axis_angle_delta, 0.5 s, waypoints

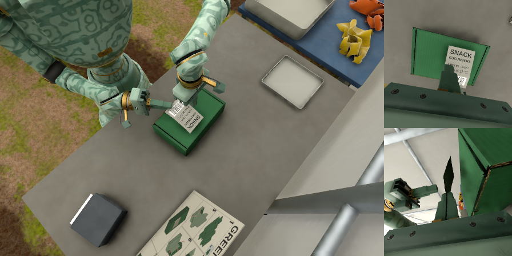R 504 70 132, 69 73 -1, 0 -2 -100, 0. L 560 134 178, 7 2 -100, 28 -96 0, 0. Base. Camera 830 -68 813, -29 22 -93, 58 82 1

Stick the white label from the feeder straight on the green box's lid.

right position: 0.0 1.2 -0.7; rotation: -0.21 0.37 -0.90 0.5; gripper: 0.0
left position: 0.0 0.0 0.0; gripper: 0.0
base: 0.0 0.0 0.0
